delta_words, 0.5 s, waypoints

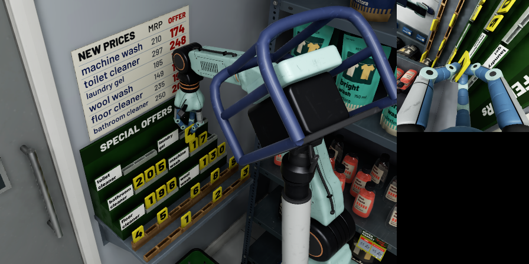R -28 827 1048, 0 100 -1, -72 1 69, 2, tips 0 -12 147, 6 4 144, -6 4 146. Base. Camera 1954, 0 63 78, 100 0 0

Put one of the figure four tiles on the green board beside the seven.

R right 60 up 1 away 102 tipaway 0 close 2t500515492i491488492m511488491 B500500500
